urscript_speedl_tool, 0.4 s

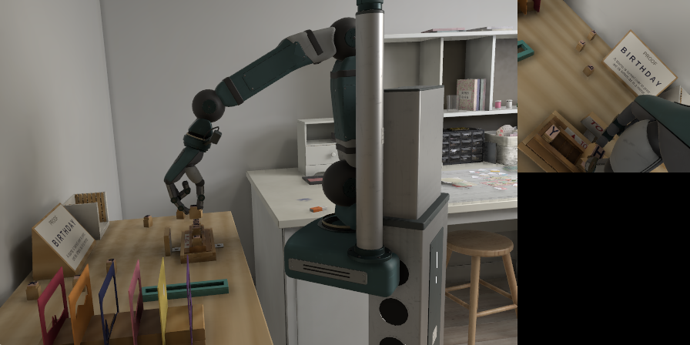R -168 278 1048, 27 96 4, -95 27 -13, 8, tips 15 30 124, 16 62 125, 7 45 64. Base. Camera 1204, -1 19 98, 100 4 0

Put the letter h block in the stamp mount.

speedl(in_tool([0.002, 0.008, 0.042, 0.00, 0.00, 0.00]), a=5)
rq_move(255)
set_thumb([0.000, 0.000, 0.000])
set_index([0.000, 0.000, 0.000])
set_middle([0.000, 0.000, 0.000])
set_base([0.000, 0.000, 0.000])
